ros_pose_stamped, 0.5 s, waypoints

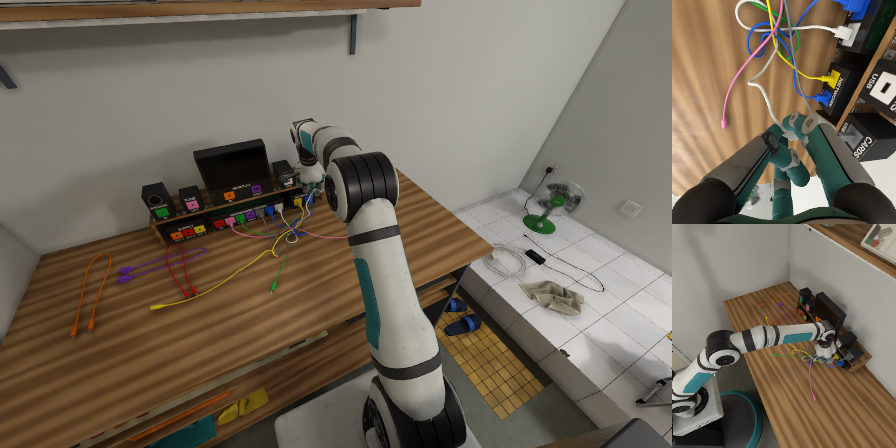R 765 -87 172, 20 -10 -98, 67 -71 21, 28, tips 0 28 100, 10 -3 146, 14 13 152, -14 13 152, -8 -3 147. Base. Camera 19 153 735, 67 -30 -68, -41 -91 0
pose: {position: {x: 0.7649, y: -0.0871, z: 0.1720}, orientation: {x: 0.921, y: 0.373, z: 0.072, w: 0.085}}
gripper: {position: 0.0279}
thumb: {thumb_x: 0.0000, thumb_y: 0.0278, thumb_z: 0.0996}
index: {index_x: 0.0098, index_y: -0.0027, index_z: 0.1463}
middle: {middle_x: 0.0140, middle_y: 0.0133, middle_z: 0.1521}
ring: {ring_x: -0.0137, ring_y: 0.0128, ring_z: 0.1517}
little: {little_x: -0.0082, little_y: -0.0029, little_z: 0.1465}
base: {forward: 0.0000, left: 0.0000, turn_left: 0.000}

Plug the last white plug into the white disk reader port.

pose: {position: {x: 0.7901, y: -0.0630, z: 0.2148}, orientation: {x: 0.818, y: 0.555, z: 0.104, w: 0.112}}
gripper: {position: 0.0126}
thumb: {thumb_x: 0.0000, thumb_y: 0.0277, thumb_z: 0.0990}
index: {index_x: -0.0017, index_y: 0.0006, index_z: 0.1392}
middle: {middle_x: -0.0020, middle_y: 0.0076, middle_z: 0.1459}
ring: {ring_x: 0.0014, ring_y: 0.0085, ring_z: 0.1465}
little: {little_x: 0.0014, little_y: -0.0010, little_z: 0.1412}
base: {forward: -0.0001, left: -0.0001, turn_left: 0.000}
